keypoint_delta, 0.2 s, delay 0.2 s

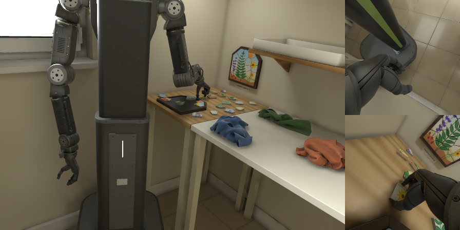R 224 523 1669, 0 100 0, 80 0 60, 28, tips 13 10 104, 13 66 105, 5 37 60, -8 34 54, -18 33 49. L -445 805 1109, -58 80 -19, -80 -60 -8, 40, tips 13 -13 104, 18 -66 105, 3 -66 106, -10 -66 102, -23 -68 92. Base. Camera 1335, 3 37 93, 100 -8 0

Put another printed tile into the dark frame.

R501487500515500505485500493t500509499i500490499m500500497r500500497l501500498 L500500500503503501496497500t500500500r500500500l500501500 B500500500
